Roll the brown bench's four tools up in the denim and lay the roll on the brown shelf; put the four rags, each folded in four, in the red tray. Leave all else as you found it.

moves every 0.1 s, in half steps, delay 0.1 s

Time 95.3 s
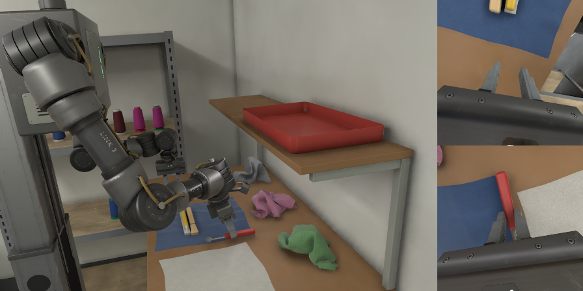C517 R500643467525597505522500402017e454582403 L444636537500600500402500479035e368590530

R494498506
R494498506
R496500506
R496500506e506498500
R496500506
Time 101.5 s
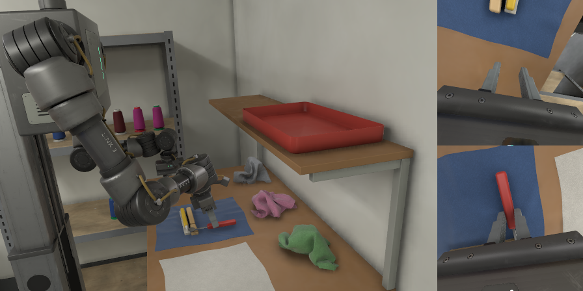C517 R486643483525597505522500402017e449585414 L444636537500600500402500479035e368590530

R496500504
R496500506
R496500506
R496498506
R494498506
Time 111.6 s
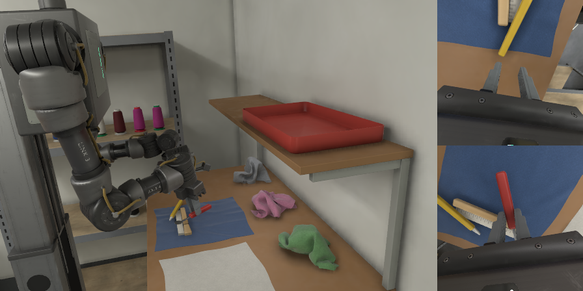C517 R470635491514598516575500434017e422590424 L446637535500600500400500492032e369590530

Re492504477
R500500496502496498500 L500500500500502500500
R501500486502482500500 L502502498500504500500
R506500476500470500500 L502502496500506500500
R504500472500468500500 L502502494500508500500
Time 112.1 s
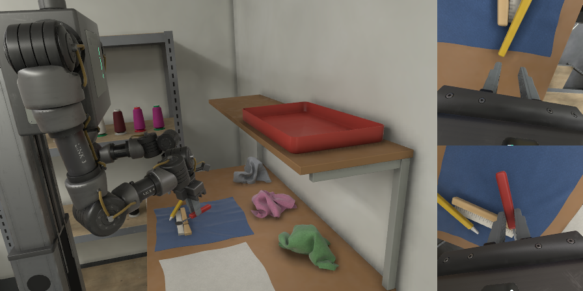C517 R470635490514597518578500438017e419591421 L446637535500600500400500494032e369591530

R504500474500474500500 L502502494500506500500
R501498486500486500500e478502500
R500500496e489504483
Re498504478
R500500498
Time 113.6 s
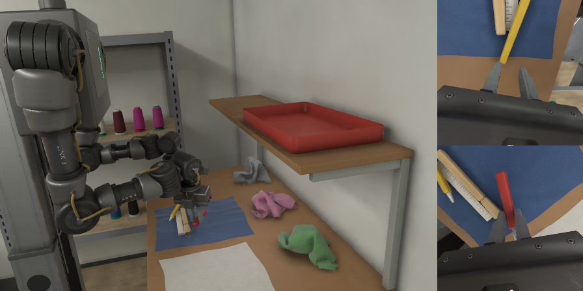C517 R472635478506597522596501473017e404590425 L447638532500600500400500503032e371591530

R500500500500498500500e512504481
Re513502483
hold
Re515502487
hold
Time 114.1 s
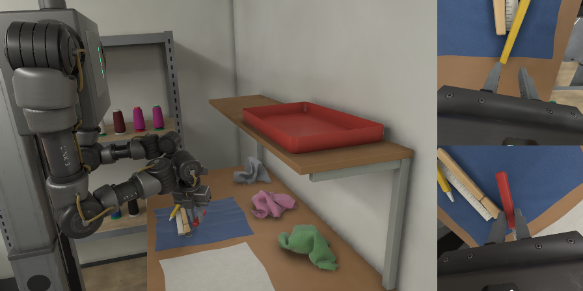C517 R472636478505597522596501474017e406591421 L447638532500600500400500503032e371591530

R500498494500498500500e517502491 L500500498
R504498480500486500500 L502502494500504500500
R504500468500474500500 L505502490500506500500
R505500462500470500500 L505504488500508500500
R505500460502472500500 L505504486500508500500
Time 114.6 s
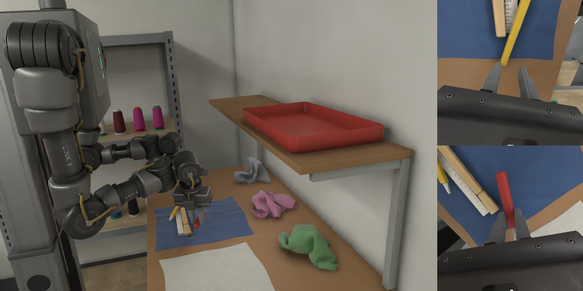C517 R472635475504597523598501480017e407591420 L448638532500600500400500505032e371591530

R505500458502470500500 L505504486500508500500
R503500458502470500500 L505504486500508500497
R505500456502470498500e496500506 L505504486500508500500
R505500458502472498500e504500498 L505504486500508500500
R505500466500478500500e506502494 L505504488
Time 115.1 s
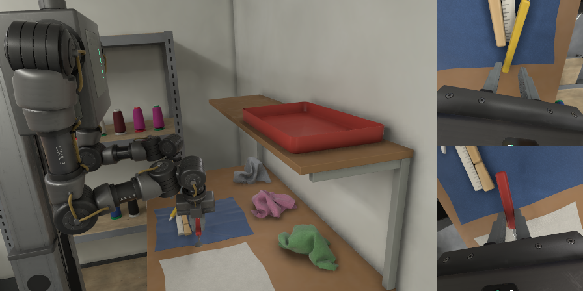C517 R474635464497597525600500510017e403590425 L449639528500600500401500513032e372591531

R504500478500486500500e506500496 L503502492500504500500
R501500488e504502496
L500500500
hold
hold
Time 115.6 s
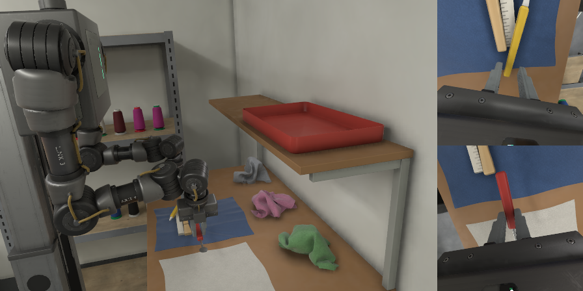C517 R474635458495597525598500521017e404591424 L450640526500600500401500516029e373591531

L500504498
L500508500
L500512500
L500514500
L500516500
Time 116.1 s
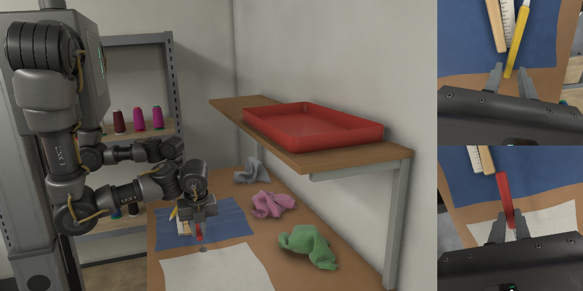C517 R474635458495597525598500521017e404591424 L450641526500600500401500516029e373591532

L500514500
L500512500
L500508500
L500504500
hold
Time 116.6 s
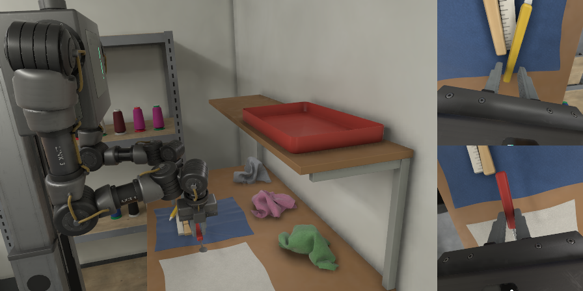C517 R474635458495597525598500521017e404591424 L450645526500600500401500516029e373591533

hold
L500500500500500500495
hold
hold
L500500500500500500495
hold
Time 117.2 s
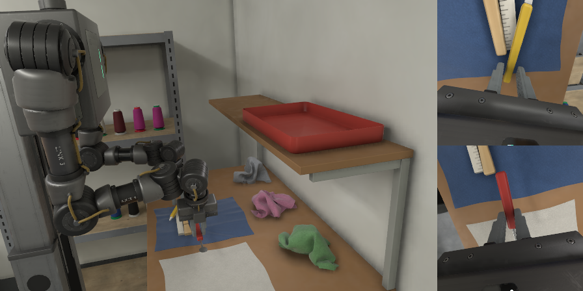C517 R474635458495597525598500521017e404591424 L450645526500600500401500516020e373591533

L500500498500500500495
hold
L500500500500500500496
hold
L500500500500500500496
hold
L500500500500500500505
hold
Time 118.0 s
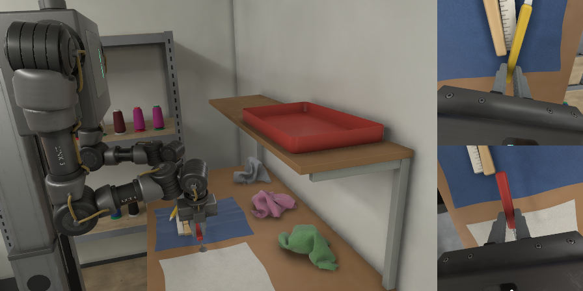C517 R474635458495597525598500521017e404591424 L450645526500600500401500516013e373591533

hold
L498488496
L497478490500498500500
L498480480500494500500
L498490468500486500500
L501498458500474500500
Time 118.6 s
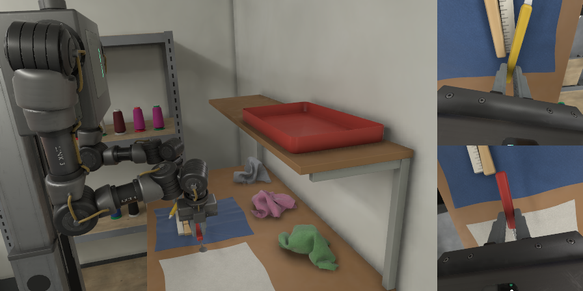C517 R474635458495597525598500521017e404591424 L450642523500600500401500513013e373591532

L504500452498466500500
L504500450498464500500
L506500452500468500500
L503504462500476500500
L502508474500486500500
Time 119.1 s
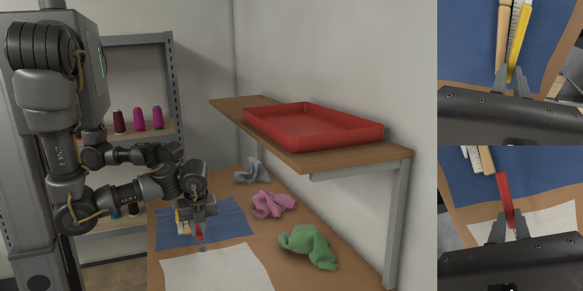C517 R474635458495597525598500521017e404591424 L451642511500600501401500485013e377592535

L501506486
L500502496500498500500
hold
hold
hold
L500502498
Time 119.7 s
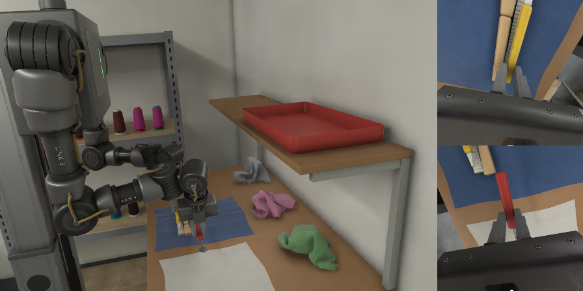C517 R474635458495597525598500521017e404591424 L451643509500600501402500480013e378592535

hold
L502504500
L502506500
hold
L500502500
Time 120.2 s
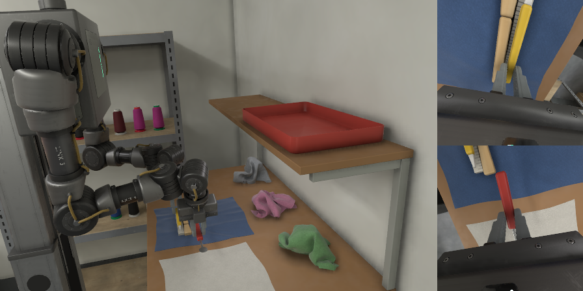C517 R474635458495597525598500521017e404591424 L451644508500600500402500480013e378592535

hold
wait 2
L500500500500500500510
L500500500500500500509
hold
hold
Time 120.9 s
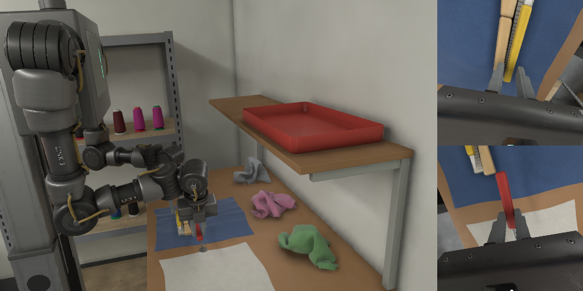C517 R474635458495597525598500521017e404591424 L451644508500600501402500480023e379592535

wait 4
L502498498498500500514
L506494496498498500526
L511494489
L513496481500500500518
L515500467
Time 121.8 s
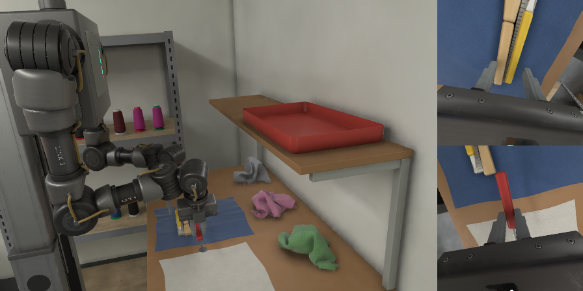C517 R474635458495597525598500521017e404591424 L452643507500600500402500479048e379592534

L515502459
L513508465
L508514479
L503520488
L502522496
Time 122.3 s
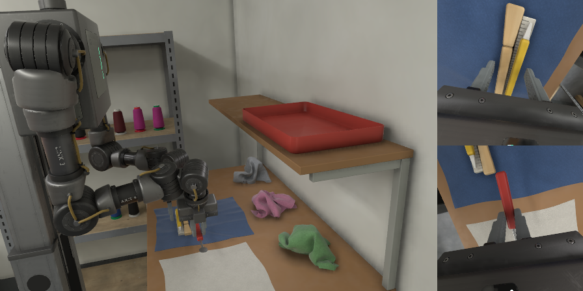C517 R474635458495597525598500521017e404591424 L455645499500600500402500480056e385592533

L500514500
L500504500
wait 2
L500500500500500500497
L500500500500500500496
hold
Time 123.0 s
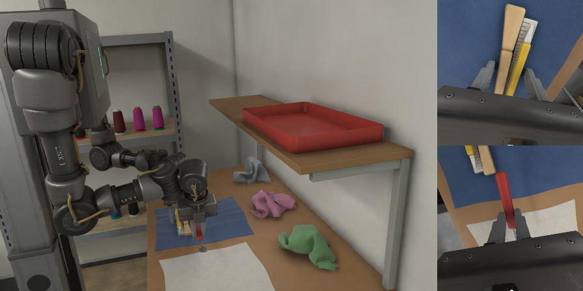C517 R474635458495597525598500521017e404591424 L456648499500600500402500480056e386592533

L500500500500500500497
hold
L500500500500500500497
hold
L500500500500500500497
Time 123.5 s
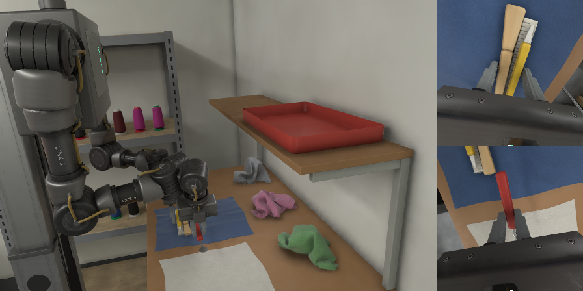C517 R474635458495597525598500521017e404591424 L456648499500600500402500480046e386592533

hold
L500500500500500500497
hold
L500498500500500500497
hold
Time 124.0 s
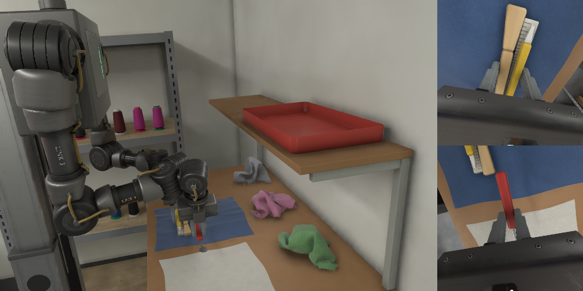C517 R474635458495597525598500521017e404591424 L456648499500600500402500480040e386592533

hold
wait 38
L504500500
L508500501
L514500499
L516498499500498500500
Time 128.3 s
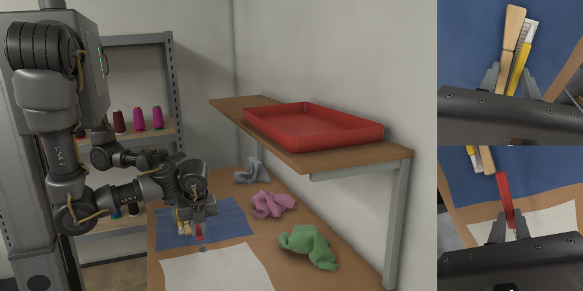C517 R474635458495597525598500521017e404591424 L456648499500600500402500480039e387592533

L518498499
L518498501
L514500501
L510498501
hold
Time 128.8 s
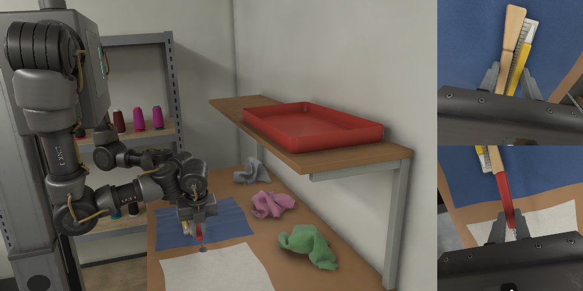C517 R474635458495597525598500521017e404591424 L461648499500600500402500479039e390591531

hold
L500500500
hold
L500500500500500500515
hold
hold
